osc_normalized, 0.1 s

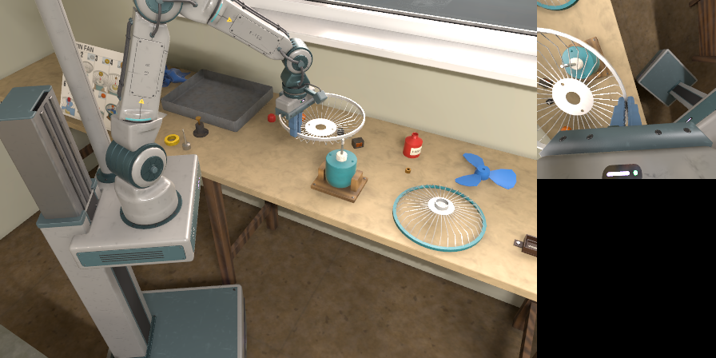R 463 151 1031, -1 -1 -100, -71 -70 1, 4. Base. Camera 369 -856 1753, 1 75 -66, 100 -5 -5

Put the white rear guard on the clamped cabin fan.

[0.071, -0.043, -0.026, 0.010, -0.006, -0.037, 1.00, 0.000, 0.000, 0.000]
